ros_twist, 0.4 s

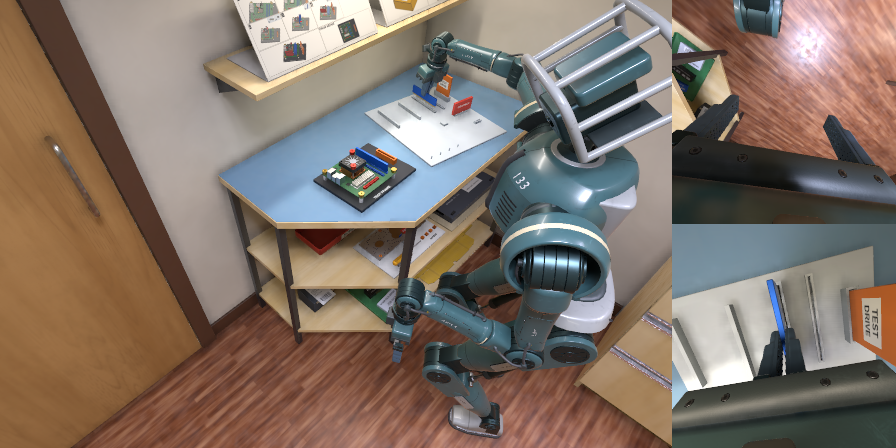R 412 -703 866, 17 -14 -97, -64 -77 0, 6. L 290 229 670, 0 0 -100, 0 100 0, 110. Base. Camera 274 792 1697, 22 -65 -73, -95 -31 -2

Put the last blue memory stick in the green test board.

right_twist: {linear: {x: 0.041, y: 0.197, z: 0.095}, angular: {x: -0.01, y: -0.01, z: 0.10}}
right_gripper: {position: 0.000}
left_twist: {linear: {x: 0.000, y: 0.000, z: 0.000}, angular: {x: 0.00, y: 0.00, z: 0.00}}
left_gripper: {position: 0.110}
cmd_vel: {linear: {x: 0.000, y: 0.000}, angular: {z: 0.000}}
